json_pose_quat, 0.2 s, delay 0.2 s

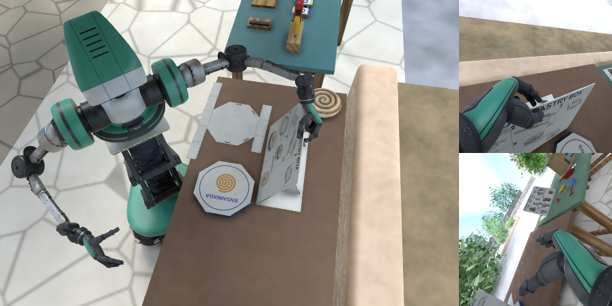R 478 -253 159, 35 93 11, 93 -33 -16, 96, tips 15 -12 123, 21 106 124, 4 106 125, -13 107 122, -28 104 102. L 481 567 249, 29 -73 -62, -73 -59 35, 16, tips 15 -30 125, 24 -62 126, 7 -61 125, -10 -40 66, -21 -39 59. Base. Camera 1043 -25 1405, -48 22 -85, 49 87 -5
{"right": {"position": [0.478, -0.253, 0.159], "rotation": [0.473, -0.577, -0.334, -0.576], "gripper": 0.096, "thumb": [0.015, -0.012, 0.123], "index": [0.021, 0.106, 0.124], "middle": [0.004, 0.106, 0.125], "ring": [-0.013, 0.107, 0.122], "little": [-0.028, 0.104, 0.102]}, "left": {"position": [0.481, 0.567, 0.249], "rotation": [0.321, 0.841, -0.318, 0.296], "gripper": 0.016, "thumb": [0.015, -0.030, 0.125], "index": [0.024, -0.062, 0.126], "middle": [0.007, -0.061, 0.125], "ring": [-0.010, -0.040, 0.066], "little": [-0.021, -0.039, 0.059]}, "base": [0.000, 0.000, 0.000]}

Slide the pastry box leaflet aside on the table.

{"right": {"position": [0.479, -0.253, 0.159]}, "left": {"position": [0.483, 0.565, 0.249], "rotation": [0.321, 0.840, -0.317, 0.299], "gripper": 0.008, "thumb": [0.014, -0.030, 0.125], "index": [0.024, -0.052, 0.126], "middle": [0.006, -0.053, 0.126], "little": [-0.021, -0.039, 0.060]}}
